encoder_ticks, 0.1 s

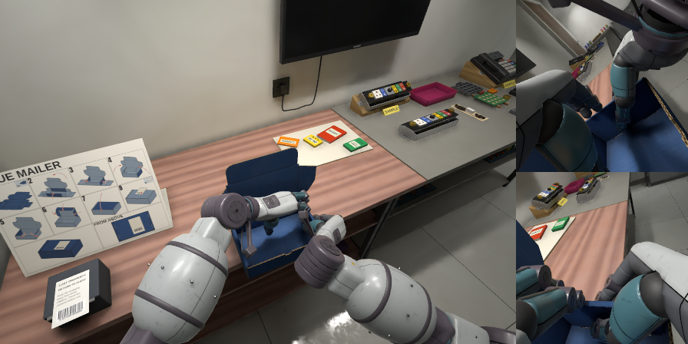R joints 32 6 -40 113 -45 -104 137, 634 -73 33, 75 2 -66, -7 -99 -11, 6, tips 19 36 153, 30 61 154, 5 63 155. L joints 62 40 -51 104 88 -49 -54, 654 5 71, 19 -33 -92, -2 94 -34, 112, tips 21 8 153, 30 -124 154, 6 -124 155. Torso joints 466. Base. Camera 276 251 697, 67 -28 -69, -42 -91 -4
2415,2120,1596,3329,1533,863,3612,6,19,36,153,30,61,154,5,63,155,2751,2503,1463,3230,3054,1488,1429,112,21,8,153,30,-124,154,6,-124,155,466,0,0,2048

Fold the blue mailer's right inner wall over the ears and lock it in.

2415,2120,1596,3327,1534,864,3612,0,20,44,152,30,59,153,5,60,154,2749,2502,1463,3227,3055,1489,1425,112,21,8,153,30,-123,155,6,-124,154,466,0,0,2048
